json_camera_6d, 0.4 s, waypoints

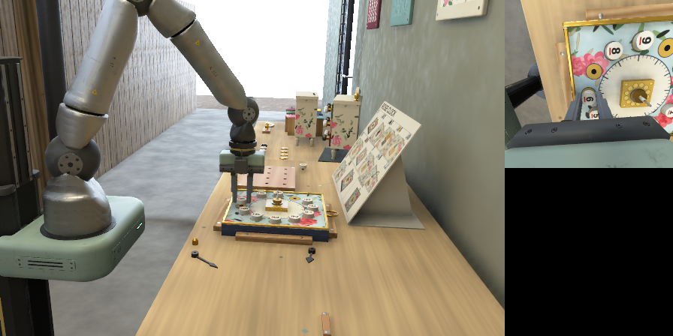R -27 77 1179, -2 96 27, 100 4 -5, 25. Base. Camera 453, 3 -96 -28
{"arm": {"position": [-0.027, 0.077, 1.179], "rotation": [0.059, -0.271, 0.961, 0.998, 0.039, -0.050], "gripper": 0.025}, "base": [0.000, 0.000, 0.000]}

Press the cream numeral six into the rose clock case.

{"arm": {"position": [-0.028, 0.088, 1.182], "rotation": [0.065, -0.275, 0.959, 0.998, 0.042, -0.056], "gripper": 0.000}, "base": [0.000, 0.000, 0.000]}
